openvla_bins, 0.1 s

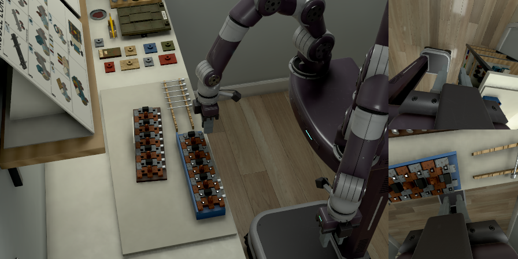R 42 -9 1739, -1 70 71, -21 -70 69, 18. L 351 281 1374, 0 69 73, -98 15 -14, 30. Base. Camera 1331, 0 -69 -72

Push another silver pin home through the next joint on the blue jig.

121 112 144 128 128 128 48 128 128 128 128 128 128 81 128 128 128
